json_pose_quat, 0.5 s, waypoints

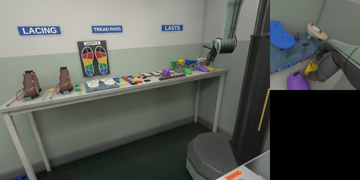R 145 -542 887, 25 -4 -97, -15 -99 0, 54, tips 19 20 149, 30 93 150, 9 93 150, -13 49 80. Base. Camera 292 1084 1111, 38 -87 -31, -92 -38 -7
{"arm": {"position": [0.145, -0.542, 0.887], "rotation": [0.010, 0.989, -0.075, 0.129], "gripper": 0.054, "thumb": [0.019, 0.020, 0.149], "index": [0.030, 0.093, 0.150], "middle": [0.009, 0.093, 0.150], "ring": [-0.013, 0.049, 0.080]}, "base": [0.000, 0.000, 0.000]}

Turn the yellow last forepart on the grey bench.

{"arm": {"position": [0.145, -0.542, 0.875], "rotation": [0.011, 0.988, -0.077, 0.131], "thumb": [0.019, 0.019, 0.149], "middle": [0.008, 0.093, 0.150]}}
